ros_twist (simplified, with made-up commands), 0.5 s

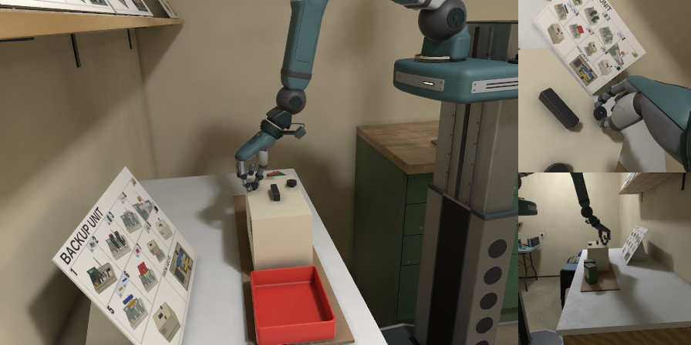R 585 18 184, 0 -2 -100, 100 4 0, 2, tips 3 35 124, 28 59 126, 7 44 72. Camera 785 1007 587, -20 -92 -35, -97 23 -5

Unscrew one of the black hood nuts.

twist: {linear: {x: 0.000, y: 0.000, z: 0.000}, angular: {x: 0.00, y: 0.00, z: 0.00}}
gripper: {position: 0.015}
thumb: {thumb_x: 0.011, thumb_y: -0.033, thumb_z: 0.003}
index: {index_x: -0.012, index_y: 0.032, index_z: 0.005}
middle: {middle_x: 0.000, middle_y: 0.000, middle_z: 0.000}
